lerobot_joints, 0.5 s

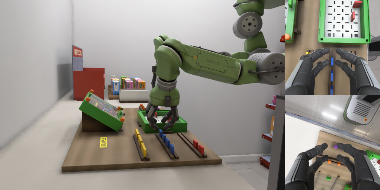R joints 20 -23 97 39 120 148 -10, 460 -335 115, 0 0 -100, -34 94 0, 23, tips 18 -20 147, 18 19 146, -18 19 147, -18 -19 147. L joints 1 2 69 32 71 -128 50, 564 103 65, 0 -42 -91, -100 1 0, 15, tips 18 16 147, 18 -15 147, -18 -15 147, -18 16 146. Torso joints 743. Base. Camera 749 857 277, -16 -98 -15, -99 16 2
{"right_j1.pos": 19.9, "right_j2.pos": -23.0, "right_j3.pos": 96.5, "right_j4.pos": 39.5, "right_j5.pos": 119.7, "right_j6.pos": 148.1, "right_j7.pos": -10.0, "right_grip.pos": 18, "right_thumb_x.pos": 18.4, "right_thumb_y.pos": -19.6, "right_thumb_z.pos": 146.6, "right_index_x.pos": 18.4, "right_index_y.pos": 19.3, "right_index_z.pos": 146.2, "right_middle_x.pos": -18.4, "right_middle_y.pos": 18.9, "right_middle_z.pos": 146.7, "right_ring_x.pos": -18.4, "right_ring_y.pos": -18.9, "right_ring_z.pos": 146.7, "left_j1.pos": 1.3, "left_j2.pos": 2.2, "left_j3.pos": 68.8, "left_j4.pos": 32.1, "left_j5.pos": 71.4, "left_j6.pos": -128.3, "left_j7.pos": 49.9, "left_grip.pos": 12, "left_thumb_x.pos": 18.4, "left_thumb_y.pos": 15.8, "left_thumb_z.pos": 146.6, "left_index_x.pos": 18.4, "left_index_y.pos": -15.1, "left_index_z.pos": 146.7, "left_middle_x.pos": -18.4, "left_middle_y.pos": -15.3, "left_middle_z.pos": 146.8, "left_ring_x.pos": -18.4, "left_ring_y.pos": 15.8, "left_ring_z.pos": 146.4, "t1.pos": 743.1, "forward.pos": 0.0, "left.pos": 0.0, "turn_left.pos": 0.0}

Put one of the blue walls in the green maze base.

{"right_j1.pos": 19.9, "right_j2.pos": -22.8, "right_j3.pos": 96.6, "right_j4.pos": 39.6, "right_j5.pos": 118.9, "right_j6.pos": 149.0, "right_j7.pos": -10.8, "right_grip.pos": 19, "right_thumb_x.pos": 18.4, "right_thumb_y.pos": -19.8, "right_thumb_z.pos": 146.6, "right_index_x.pos": 18.4, "right_index_y.pos": 19.6, "right_index_z.pos": 146.3, "right_middle_x.pos": -18.4, "right_middle_y.pos": 19.8, "right_middle_z.pos": 146.1, "right_ring_x.pos": -18.4, "right_ring_y.pos": -19.8, "right_ring_z.pos": 146.1, "left_j1.pos": 1.2, "left_j2.pos": 2.3, "left_j3.pos": 66.6, "left_j4.pos": 33.7, "left_j5.pos": 70.8, "left_j6.pos": -127.4, "left_j7.pos": 49.2, "left_grip.pos": 9, "left_thumb_x.pos": 18.4, "left_thumb_y.pos": 12.8, "left_thumb_z.pos": 146.6, "left_index_x.pos": 18.4, "left_index_y.pos": -12.1, "left_index_z.pos": 146.7, "left_middle_x.pos": -18.4, "left_middle_y.pos": -12.3, "left_middle_z.pos": 146.8, "left_ring_x.pos": -18.4, "left_ring_y.pos": 13.8, "left_ring_z.pos": 146.4, "t1.pos": 740.6, "forward.pos": 0.0, "left.pos": -0.1, "turn_left.pos": 0.0}
